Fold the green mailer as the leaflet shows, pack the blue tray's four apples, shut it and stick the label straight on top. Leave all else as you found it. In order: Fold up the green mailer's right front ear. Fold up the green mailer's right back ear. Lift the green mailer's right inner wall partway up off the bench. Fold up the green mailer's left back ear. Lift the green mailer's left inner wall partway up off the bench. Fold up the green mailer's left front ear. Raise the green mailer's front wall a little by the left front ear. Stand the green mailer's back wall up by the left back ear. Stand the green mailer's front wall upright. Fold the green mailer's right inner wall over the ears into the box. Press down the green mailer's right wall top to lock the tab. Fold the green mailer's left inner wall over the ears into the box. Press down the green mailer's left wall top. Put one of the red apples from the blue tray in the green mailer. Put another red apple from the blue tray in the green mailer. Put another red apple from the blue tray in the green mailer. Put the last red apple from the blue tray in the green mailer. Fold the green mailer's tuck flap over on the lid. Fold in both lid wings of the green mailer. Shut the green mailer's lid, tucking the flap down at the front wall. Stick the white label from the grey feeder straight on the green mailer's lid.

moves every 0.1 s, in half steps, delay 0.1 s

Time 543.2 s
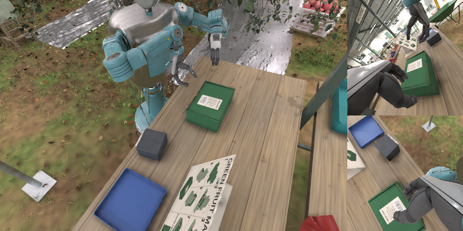C551 R509642424573557462438578499051t515514624i521579626m504580625e439600399 L544649470500598482498518598050t515485624i521421625m504420625e568649556

hold
hold
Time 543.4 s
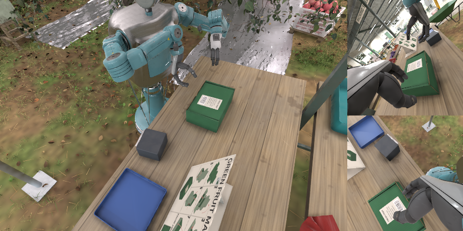C551 R509642424573557462438578499051t515514624i521579626m504580625e439600399 L544649470500598482498518598050t515485624i521421625m504420625e568649556

done
